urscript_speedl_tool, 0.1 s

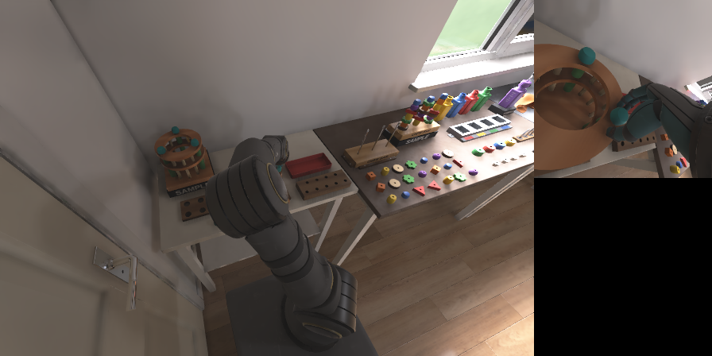R 38 577 532, 0 100 -2, 30 2 95, 38, tips 12 14 104, 20 64 106, 6 65 105. Base. Camera 742, 0 76 64, 100 0 0

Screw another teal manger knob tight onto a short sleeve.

speedl(in_tool([-0.005, 0.000, -0.007, 0.00, -0.03, -1.10]), a=5)
rq_move(135)
set_thumb([0.000, 0.000, 0.000])
set_index([0.000, 0.000, 0.000])
set_middle([0.000, 0.000, 0.000])
set_base([0.000, 0.000, 0.00])
